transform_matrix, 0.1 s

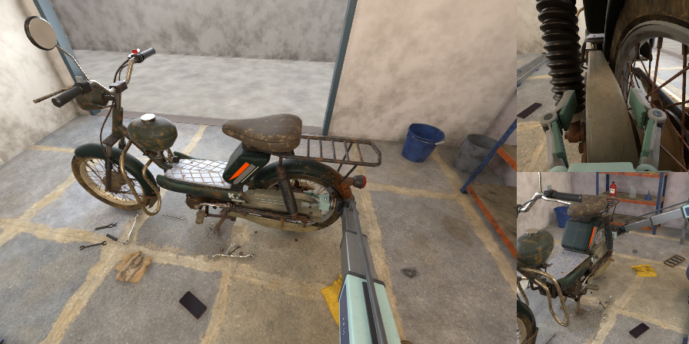R 920 -24 412, 21 98 0, 98 -21 0, 70. Base. Head 3 41. Camera 39 174 1358, 75 4 -66, 5 -100 0
matrix: 0.003 0.977 0.213 0.920 0.002 -0.213 0.977 -0.024 1.000 -0.003 -0.003 0.412; gripper: 0.070
base: 0.000 0.000 0.000
head: 0.052 0.717

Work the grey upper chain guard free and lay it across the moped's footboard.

matrix: -0.005 0.977 0.213 0.920 -0.008 -0.213 0.977 -0.022 1.000 0.003 0.009 0.412; gripper: 0.031
